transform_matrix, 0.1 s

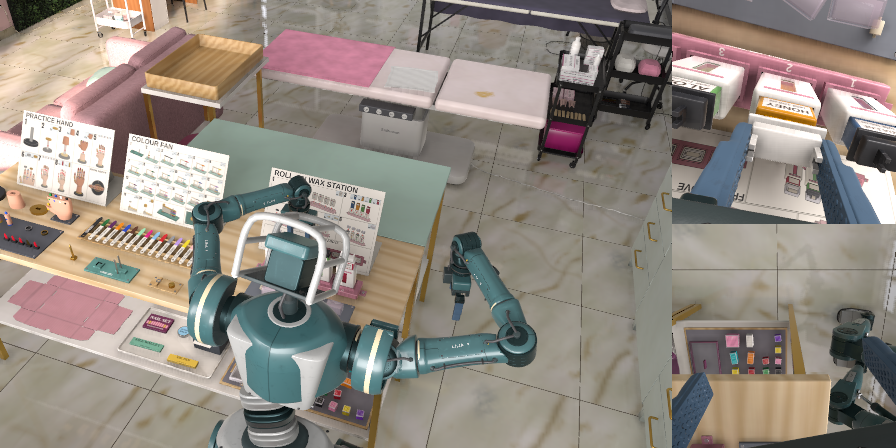R 377 -359 241, 0 -2 -100, -97 -23 0, 110. L 549 180 165, -1 1 -100, -1 100 1, 47. Base. Camera -857 -374 1466, 74 23 -63, 32 -95 4
right matrix: 0.229 -0.973 0.000 0.377 -0.973 -0.229 -0.016 -0.359 0.016 0.003 -1.000 0.241; gripper: 0.110
left matrix: -1.000 -0.008 -0.007 0.549 -0.008 1.000 0.007 0.180 0.007 0.007 -1.000 0.165; gripper: 0.047
base: 0.000 0.000 0.000

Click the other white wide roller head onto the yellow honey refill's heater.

left matrix: -1.000 -0.008 -0.007 0.547 -0.008 1.000 0.007 0.180 0.007 0.007 -1.000 0.161; gripper: 0.038
